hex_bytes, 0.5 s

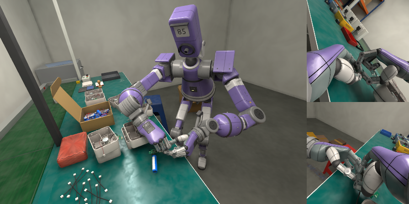R 5 437 448, 30 95 5, 52 -12 -84, 0, tips 16 39 106, 19 55 108, 7 45 63, -10 43 55. L 11 433 454, -99 9 5, 4 -5 100, 8, tips 13 -43 123, 15 -77 126, 4 -55 123, -10 -40 66. Camera 479, -4 45 89, 100 9 0

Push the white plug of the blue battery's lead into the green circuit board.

8047FC830800800800FFF80080D7F38008007F3800800800800800800800800801800800800FFF800800800800800800800800800800800800
